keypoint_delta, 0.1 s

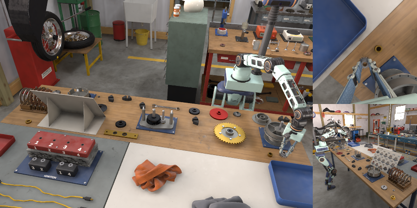R 792 1057 1034, -1 100 0, -77 -1 63, 24. Base. Camera 1111, 2 58 82, 100 -3 0

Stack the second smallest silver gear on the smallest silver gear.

R496451504482500515518500487 B500500500
